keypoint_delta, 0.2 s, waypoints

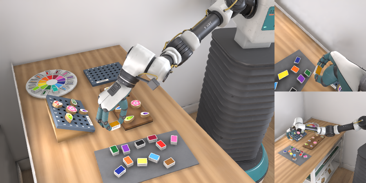R -68 568 615, 1 100 0, -84 1 -54, 28, tips 15 25 124, 24 69 125, 6 68 125, -10 42 56, -22 42 51. Base. Camera 703, 1 58 81, 100 -1 0

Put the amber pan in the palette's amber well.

R492500500486501492511500509t501512497i499496499m500494498r500501499l500500500 B500500500
